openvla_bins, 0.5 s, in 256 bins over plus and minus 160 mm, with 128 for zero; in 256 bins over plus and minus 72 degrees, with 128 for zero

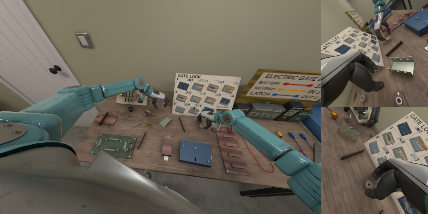R 267 109 681, 0 67 75, -40 -68 61, 41, tips 14 19 124, 21 74 125, 4 75 125. L 3 -5 723, 12 67 74, -98 19 -1, 40, tips 15 -19 124, 21 -74 125, 4 -74 125. Base. Camera 620, 0 -67 -75

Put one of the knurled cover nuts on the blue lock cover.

128 128 128 128 128 128 108 128 128 128 128 128 128 128 128 128 126 102 152 129 103 100 107 128 128 128 128 128 128 128 128 128 128 128 128
